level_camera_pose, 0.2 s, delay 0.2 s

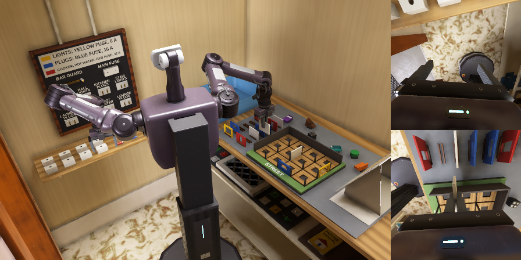R 306 1036 1542, 2 100 -4, 84 0 55, 5. L -577 1038 1434, 0 100 0, 95 0 30, 110. Base. Camera 1189, -4 56 83, 100 8 0
R577759636502600496584500555005 L356760609500600500595500530110 B500500500

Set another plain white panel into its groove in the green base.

R585759622505600492583500555000
